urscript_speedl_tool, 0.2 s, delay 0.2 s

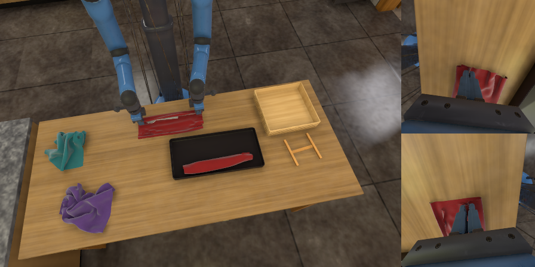R -349 1093 612, 0 100 0, -19 0 98, 9. L -34 1093 672, 0 100 0, 18 0 -98, 2. Base. Camera 1121, -2 90 44, 100 2 0

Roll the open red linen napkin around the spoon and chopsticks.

speedl(in_tool([0.002, -0.006, 0.004, 0.00, 0.00, 0.00]), a=5) # right
rq_move(237) # right
speedl(in_tool([-0.003, 0.006, 0.005, 0.00, 0.00, 0.00]), a=5) # left
rq_move(247) # left
set_base([0.000, 0.000, 0.00])
